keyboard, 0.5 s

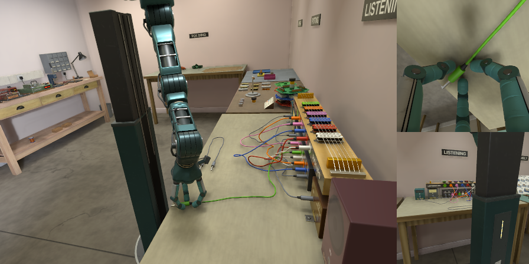R -82 489 603, -6 100 -5, 24 -4 -97, 27, tips 0 -22 152, 19 11 152, -19 11 152. Base. Camera 505, -4 38 92, 100 10 0

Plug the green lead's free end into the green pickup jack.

> a1 f1 x7 thumb 0 5 0 index -4 -2 0 middle 4 -2 0
